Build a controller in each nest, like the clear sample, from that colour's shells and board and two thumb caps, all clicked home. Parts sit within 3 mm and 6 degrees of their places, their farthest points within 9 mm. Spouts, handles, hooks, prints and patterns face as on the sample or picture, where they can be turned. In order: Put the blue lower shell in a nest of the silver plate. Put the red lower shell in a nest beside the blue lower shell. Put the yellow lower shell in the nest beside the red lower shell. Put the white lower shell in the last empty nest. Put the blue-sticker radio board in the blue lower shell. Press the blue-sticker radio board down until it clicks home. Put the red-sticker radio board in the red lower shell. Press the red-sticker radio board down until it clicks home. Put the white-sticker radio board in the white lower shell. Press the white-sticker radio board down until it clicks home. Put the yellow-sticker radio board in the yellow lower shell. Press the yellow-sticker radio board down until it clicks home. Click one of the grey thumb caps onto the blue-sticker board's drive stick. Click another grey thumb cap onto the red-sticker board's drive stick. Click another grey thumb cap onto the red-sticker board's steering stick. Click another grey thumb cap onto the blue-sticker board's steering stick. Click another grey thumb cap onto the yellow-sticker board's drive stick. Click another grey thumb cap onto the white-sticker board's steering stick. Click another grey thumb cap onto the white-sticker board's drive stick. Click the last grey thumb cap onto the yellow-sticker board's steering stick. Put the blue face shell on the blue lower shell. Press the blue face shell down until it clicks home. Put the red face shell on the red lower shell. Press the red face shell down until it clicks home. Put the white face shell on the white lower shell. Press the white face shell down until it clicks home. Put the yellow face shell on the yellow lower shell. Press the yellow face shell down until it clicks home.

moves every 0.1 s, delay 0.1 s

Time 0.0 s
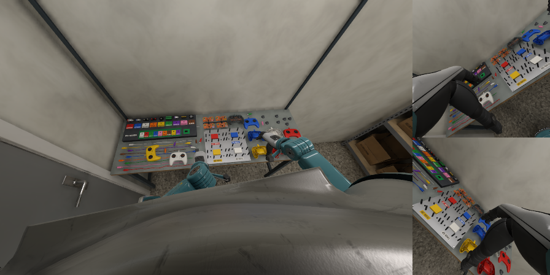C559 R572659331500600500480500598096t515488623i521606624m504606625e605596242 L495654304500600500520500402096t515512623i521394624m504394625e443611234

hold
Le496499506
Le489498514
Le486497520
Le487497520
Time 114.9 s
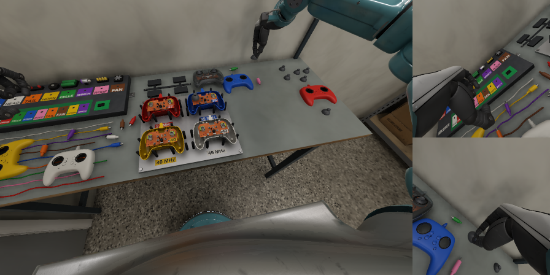C559 R543574391500600500480500598001t515535624i516557626m507544567e594529311 L385565313500600500521500402028t516483607i516423608m506457574e367532221

R452498472e486495506
R452499472i501494498e483495507
R452499473t501506498e480495508
R452499473e477495508
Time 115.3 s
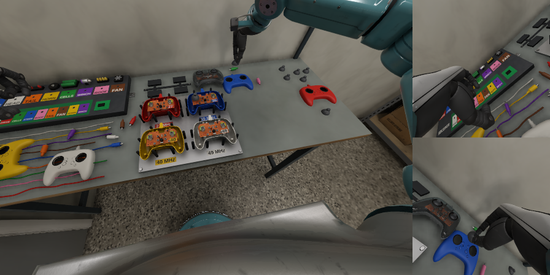C559 R522573379500600500480500598000t515535625i516557626m507544567e587527314 L385566313500600500521500402028t516483607i516423608m506457574e367532221

R452498472m500500499e474495508
R453497472e470494508
R453498473t500505499e468495507
R452499473t500504499i500495498e465496506
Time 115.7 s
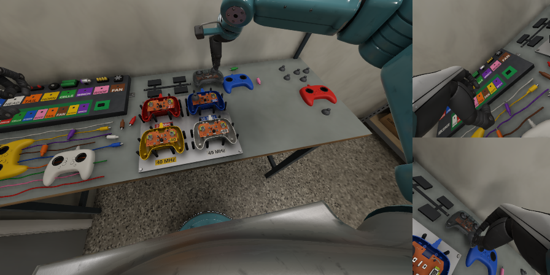C559 R505573368500600500480500598000t515535624i517557626m507544567e578525317 L385566313500600500521500402028t516483607i516423608m506457574e367532221

R452498473t501504499m500500501e461497505
R453498473i500496499e460497503
R453498472500500501500e460495500
R452499472
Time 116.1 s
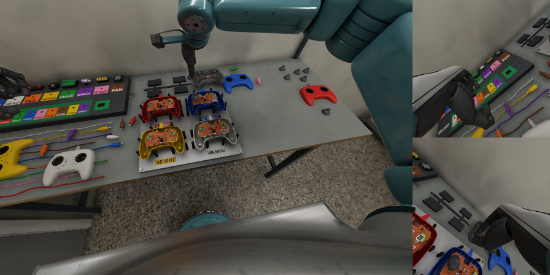C559 R485572356500600500480500598001t515534624i516557626m507544567e562523318 L385566313500600500521500402028t516483607i516423608m506457574e367532221

R452499473 L500500500
R453501473
R456504474
R461508477e461502489
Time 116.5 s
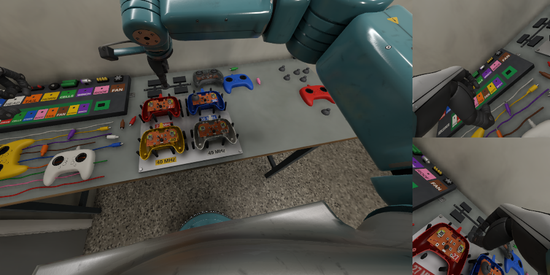C559 R464572344500600500480500598001t516535624i516557626m507544567e543523316 L385566313500600500521500402028t516483607i516423608m506457574e367532221

R473513485e473505492
R486514492e486511497
R496511498500500500500e496511500
hold
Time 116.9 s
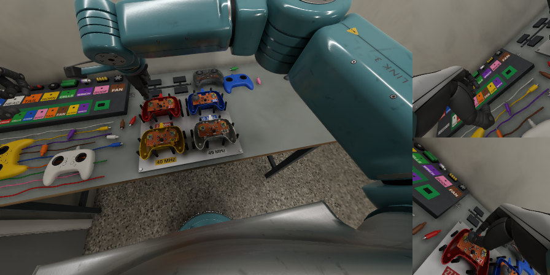C559 R452577337500600500480500598001t516535624i516557626m507544567e531526313 L385565313500600500521500402028t516483607i516423608m506457574e367532221

hold
hold
R501506501
R501511502
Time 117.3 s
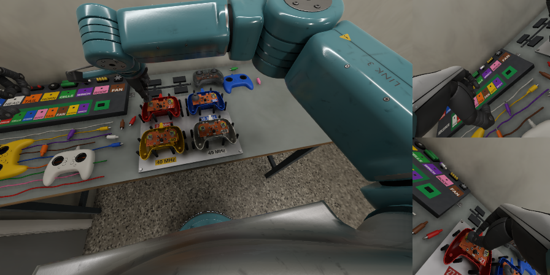C559 R452577337500600500480500598001t516535624i516557626m507544567e531527313 L385566313500600500521500402028t516483607i516423608m506457574e367532221

R501512501
R501510501e500511501
R500510500e500513501
R500510500e500513501
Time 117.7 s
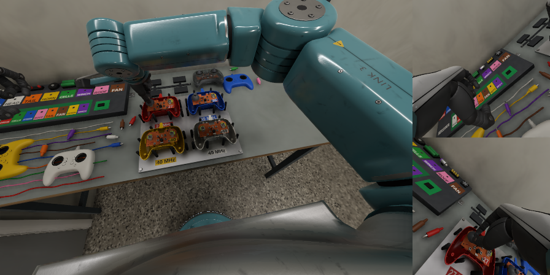C559 R453582337500600500480500598001t516535624i516557626m507544567e532531313 L385566313500600500521500402028t516483607i516423608m506457574e367532221

R500511500
R500513500
R500513499
hold
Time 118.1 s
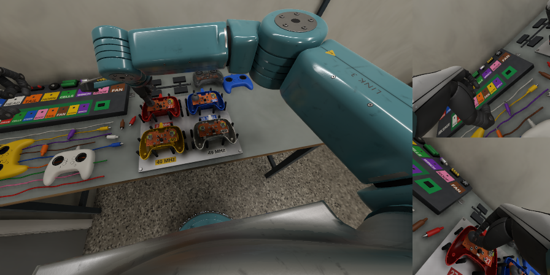C559 R452584338499600501480499598000t515535624i516556626m507544567e531533314 L385565313500600500521500402028t516483607i516423608m506457574e367532222

R500508499t500505499i501495498
R500504499i501494498
R500502500m500500499
R500501499
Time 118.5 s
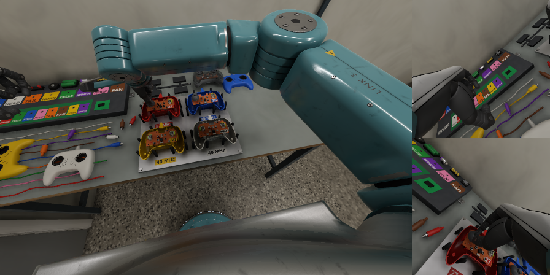C559 R452583338499600500480500598000t515535624i516556625m507544568e532533314 L385566313500600500521500402028t516483607i516423608m506457574e367532222

R500501499
hold
hold
R500500500t500503499i500497499
Rt500500499i500499500
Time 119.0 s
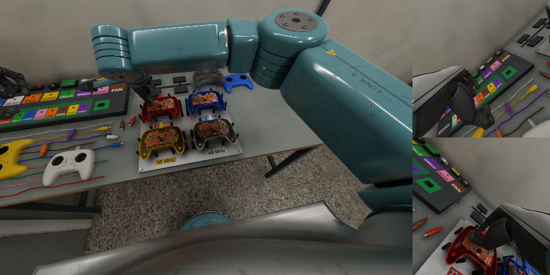C559 R453583337500600500480500598001t515535624i516556626m507544567e532533314 L385565313500600500521500402028t516483607i516423608m506457574e367532221

R500499500t500499500i500501500
R500497499t500498500i500502500
R499490499t500498500i500503499
R501483500t500497500i499503500
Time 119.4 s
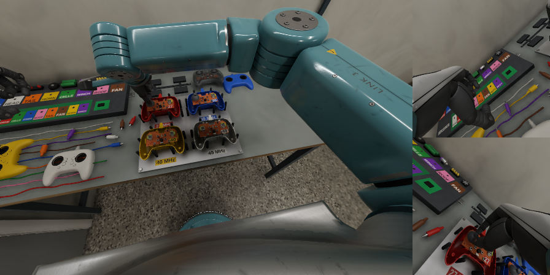C559 R452581337500600500480500598004t515532624i516558625m507544567e532532313 L385565313500600500521500402028t516483607i516423608m506457574e367532221

R507478504500501500500t500493500i499509500m500500502
R516477508t500495500
R530484515500502500500e528489508
R541493520500502500500i500502500m500500502
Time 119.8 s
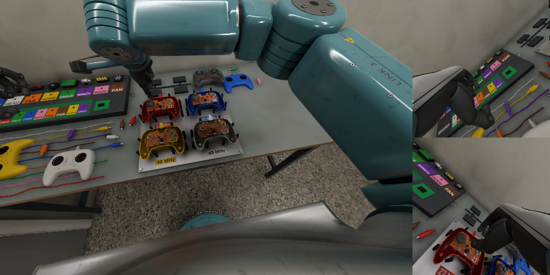C559 R457573340500600500481500598013t515527624i515566625m507544568e535529314 L385565313500600500521500402028t516483607i516423608m506457574e367532221

R548498523500503500500
R549501524500503500500m500500502
R549502524500503500500m499500502e544501504
R549502524499503499500m499500502e543500501
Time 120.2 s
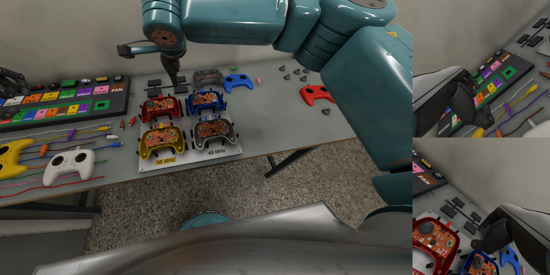C559 R480573351499600501486499599014t515527624i515567625m507544571e557528319 L385566313500600500521500402028t516483607i516423608m506457574e367532221

R549502524499504499500m500500502e540502499
R549503524500504500500m500500502e539504497
R549502524500504500500m500500502e539502494
R550501523500504500500m500500502
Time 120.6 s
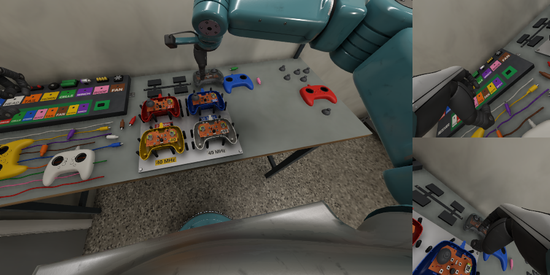C559 R498573360499600500490500600014t515527624i515567625m506543573e570529318 L385566313500600500521500402028t516483607i516423608m506457574e367532221

R549502523500504499500
R549503524500504499500
R549502524500504500500
R549502524500504500500e527501489
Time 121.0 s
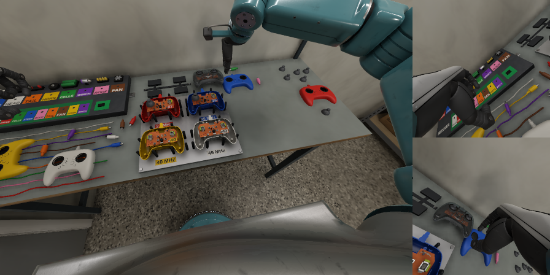C559 R519574371500600500496500600014t515527624i515567625m506543574e585531315 L385566313500600500521500402028t516483607i516423608m506457574e367532221

R549502524500504500500e524499489
R549501524500504500500
R549502524500504500500
R549502523500505500500
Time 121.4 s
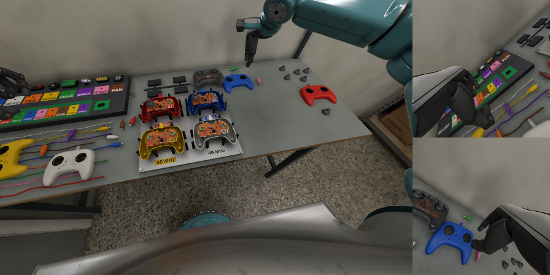C559 R540575381500600500502500600014t515527624i515567625m506543574e596531311 L385566313500600500521500402028t516483607i516423608m506457574e367532221

R549502524501504499500
R549502524501504499500
R549502524500504500500e506500496
R549502523500503500500e503499498
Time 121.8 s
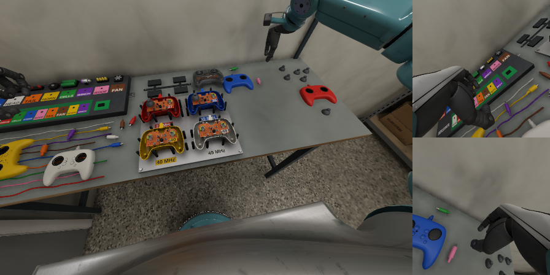C559 R564576393500600499509501600014t515527624i515567625m506543574e602533307 L385566313500600500521500402028t516483607i516423608m506457574e367532221

R549502524501503500500e500501500
R548506523500503500500e495503503
R542513520500503500500
R534519517501502499500
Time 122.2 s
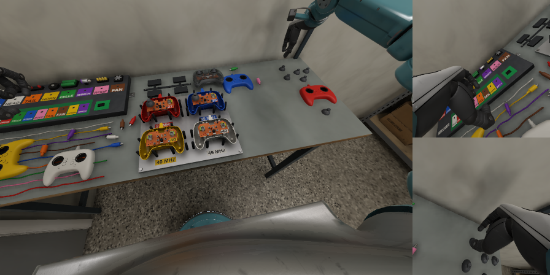C559 R582578402499600499512501599014t515527624i515567625m506543574e601533308 L385566313500600500521500402028t516483607i516423608m506457574e367532221

R520522510501501499500
R508520504
R501512501
R500504500
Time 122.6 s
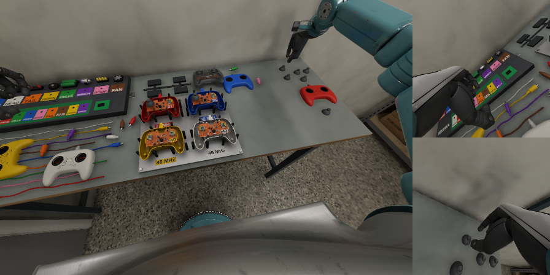C559 R589586405500600500514500599014t515527624i515567625m506543574e598537310 L385565313500600500521500402028t516483607i516423608m506457574e367532221

hold
hold
R500505501500501500500
R500511501
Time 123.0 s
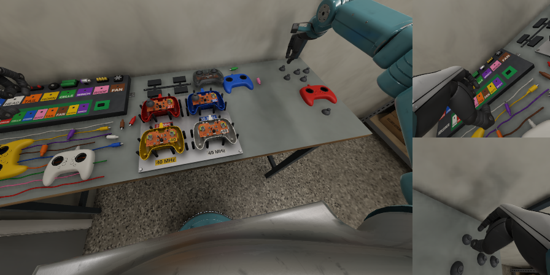C559 R589587405500600500514500599014t515527624i515567625m506543574e598538310 L385565313500600500521500402028t516483607i516423608m506457574e367532221

R500516501
R500518501
R500516501
R500511501
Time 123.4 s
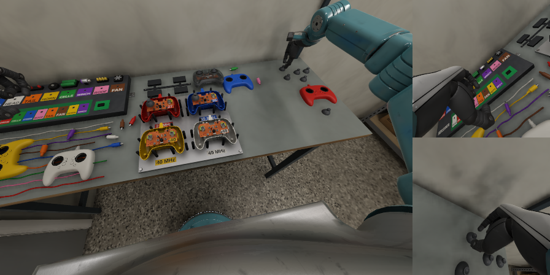C559 R589594406500600500515500599014t515527624i515567625m506543574e597541310 L385565313500600500521500402028t516483607i516423608m506457574e367532221

hold
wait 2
R500500500
Rt500502500i500497500
Rt500504500i500495500
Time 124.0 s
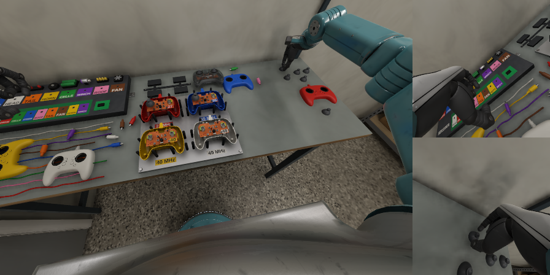C559 R589595406500600500515500599014t515527624i515567625m506543574e596542310 L385565313500600500521500402028t516483607i516423608m506457574e367532221

Rt500504500i500495500
Rt500504500i500495500
Rt500504500i500495500
Rt500504500i500495500
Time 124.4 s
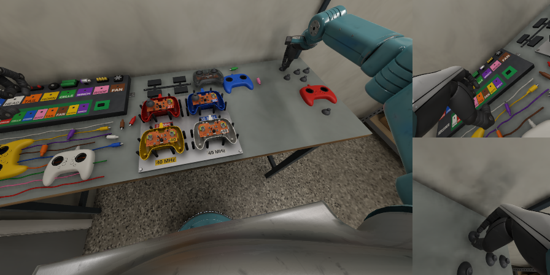C559 R589595406500600500515500599005t515532624i515560626m506543574e596542310 L385565313500600500521500402028t516483607i516423608m506457574e367532221

Rt500504500i501494500
Rt500499500i500497500
Rt501503499i501495498m500500499
Rt501505499m500500497
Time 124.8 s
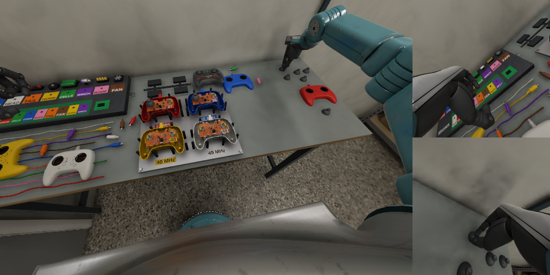C559 R589595406500600500515500599003t515532624i516557626m506543574e596542310 L385565313500600500521500402028t516483607i516423608m506457574e367532221

R500499500t501508498i501495498
R500493500m500500497
R500484500m500500497
R499471500t500505499m500500497
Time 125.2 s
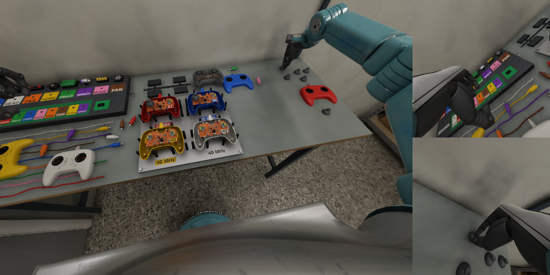C559 R589593406500600500515500599001t515534624i516557625m506544571e596542310 L385565313500600500521500402028t516483607i516423608m506457574e367532221

R497462498m500500497
R487462493500499500500e507480496
R475468487500498500500
R463479480500497500500
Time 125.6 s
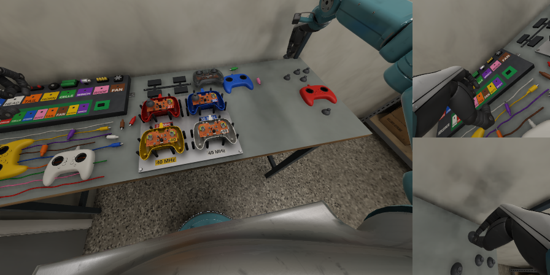C559 R583577403500600500513499599001t515534624i516557625m507544568e599534309 L385566313500600500521500402028t516483607i516423608m506457574e367532221

R456489476499497500500
R452495475499496500500
R451497474500496500500
R451499474500496501500e498496502
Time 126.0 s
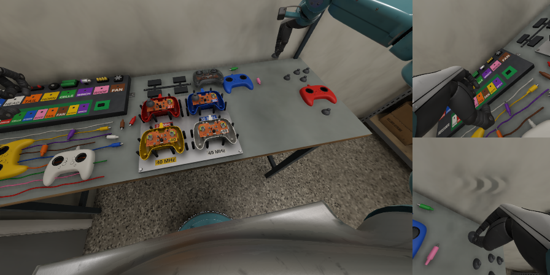C559 R564574392501600501508499600001t515534624i516557625m507544568e602532307 L385566313500600500521500402028t516483607i516423608m506457574e367532221

R451499474499496501500e494495504
R450498475499495500500e490496506
R450499474500495500500e488497507
R451499474500496500500e484497509
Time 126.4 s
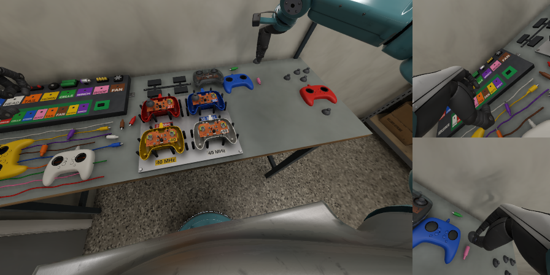C559 R543573381500600501501499600001t515534624i516557625m507544568e599531309 L385565313500600500521500402028t516483607i516423608m506457574e367532221

R452499475499496500500e483497509
R451498475499495501500e480497510
R451499474500495501500e476497511
R451498474500496500500
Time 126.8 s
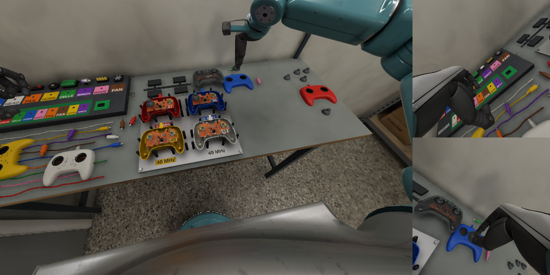C559 R522573370500600500495500600001t515534624i516557625m507544568e590529313 L385566313500600500521500402028t516483607i516423608m506457574e367532221

R451498474499496500500
R451498475499495500500
R451499474500495500500e465496509
R451499474500496500500e463494507
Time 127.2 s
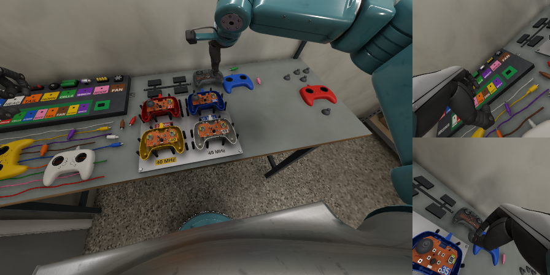C559 R501572358500600500488500599001t515534624i516557625m507544568e576528317 L385566313500600500521500402028t516483607i516423608m506457574e367532221

R451499474500496500500e462494505
R452499475500497501500
R452500475500497501500t501506498m500500499
R454504476500497500500
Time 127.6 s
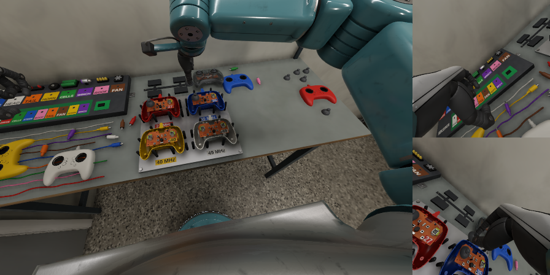C559 R480572347500600500484500599001t515534624i516557625m507544567e558527319 L385566313500600500521500402028t516483607i516423608m506457574e367532221

R459509478500497500500
R473514485
R487515493
R496510498
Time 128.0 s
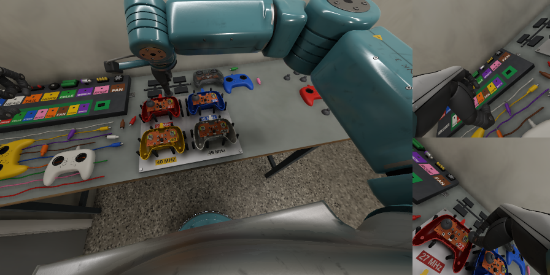C559 R468577340500600500481500598000t515535624i516557625m507544567e547530318 L385566313500600500521500402028t516483607i516423608m506457574e367532222

hold
hold
hold
R499505501e499499500
R498511502
